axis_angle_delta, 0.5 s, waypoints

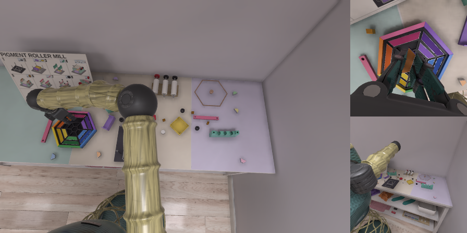R 588 351 88, 0 0 -100, -43 -90 0, 18. Base. Camera 364 -211 1000, 36 2 -93, 18 -98 5

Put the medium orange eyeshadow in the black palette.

position: -1.2 4.3 -2.6; rotation: 0.03 -0.04 1.00 3.7; gripper: 0.8
base: 0.0 0.0 0.0
